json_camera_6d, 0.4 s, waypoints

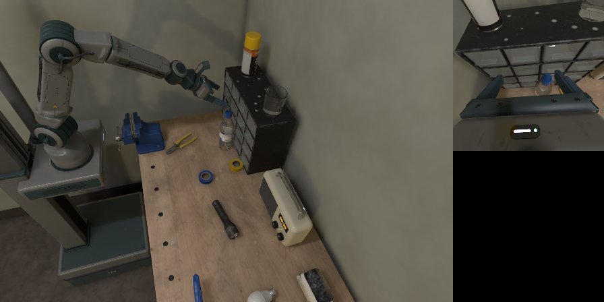R -25 -232 1090, 73 23 65, 30 74 -60, 110. Camera 947, 7 -65 -76
{"arm": {"position": [-0.025, -0.232, 1.090], "rotation": [0.617, -0.635, -0.464, 0.304, 0.737, -0.604], "gripper": 0.110}}

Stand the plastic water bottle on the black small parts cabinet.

{"arm": {"position": [-0.054, -0.132, 1.114], "rotation": [0.636, -0.636, -0.436, 0.313, 0.730, -0.608], "gripper": 0.110}}
